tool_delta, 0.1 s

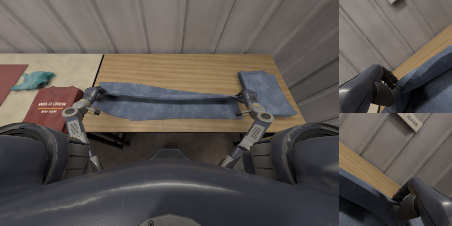R 447 628 399, 1 83 56, 2 -56 83, 1, tips 15 35 125, 20 51 126, 5 51 126, -13 47 122, -27 49 109. L -436 636 422, 9 83 54, -14 55 -82, 0, tips 19 -47 120, 22 -62 126, 3 -57 126, -13 -52 122, -28 -54 110. Base. Head 0 66. Camera 1537, 0 91 41, 100 0 0

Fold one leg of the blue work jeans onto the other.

R498482504494500499499t504535484i499480491m500489495r500500499l500501500 L500512504506502503500t500481490i498521491m501509496r500500499l500500500 B500500500
